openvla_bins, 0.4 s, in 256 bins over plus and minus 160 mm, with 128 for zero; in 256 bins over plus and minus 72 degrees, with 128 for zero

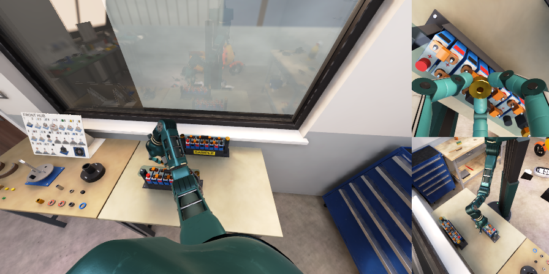R -228 130 736, 3 71 70, 99 -11 7, 24, tips 0 -20 152, 17 10 152, -18 10 152. Base. Head 34 46. Camera 1651, 0 -70 -72

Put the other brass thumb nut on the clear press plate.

54 139 114 129 120 122 15 128 128 128 128 128 128 128 128 128 128 128 128 128 128
